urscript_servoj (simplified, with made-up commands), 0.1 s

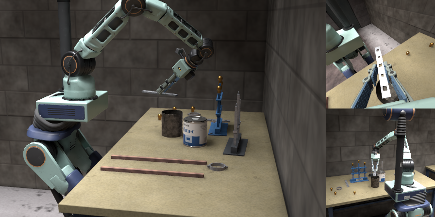R joints 19 43 39 95 4 86 41, 359 158 203, -68 27 -68, 37 93 0, 22. Torso joints 291. Base. Camera 675 -1596 533, -17 96 -23, 98 18 0
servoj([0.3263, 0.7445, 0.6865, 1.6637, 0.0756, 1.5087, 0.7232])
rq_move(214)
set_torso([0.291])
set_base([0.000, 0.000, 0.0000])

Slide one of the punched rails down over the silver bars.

servoj([0.3383, 0.7372, 0.6696, 1.6384, 0.0858, 1.5135, 0.7428])
rq_move(255)
